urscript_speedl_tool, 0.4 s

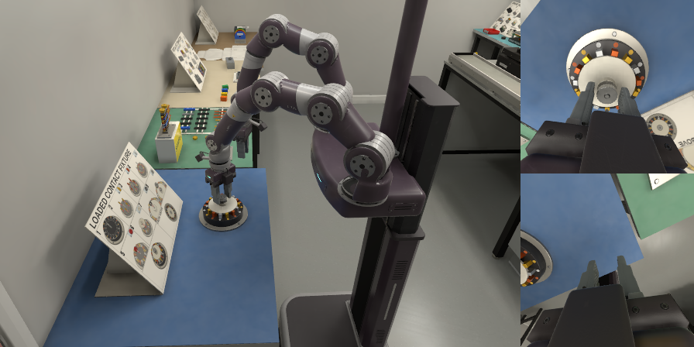R -67 756 1264, 1 100 0, 27 0 96, 33. L -132 794 1026, 0 100 0, -71 0 -71, 40. Base. Camera 877, 0 56 83, 100 0 0

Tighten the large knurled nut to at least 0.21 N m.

speedl(in_tool([0.000, 0.000, 0.000, 0.00, 0.00, 0.00]), a=5) # right
rq_move(166) # right
speedl(in_tool([0.001, 0.000, 0.002, 0.00, 0.00, -0.02]), a=5) # left
rq_move(254) # left
set_base([0.000, 0.000, 0.000])
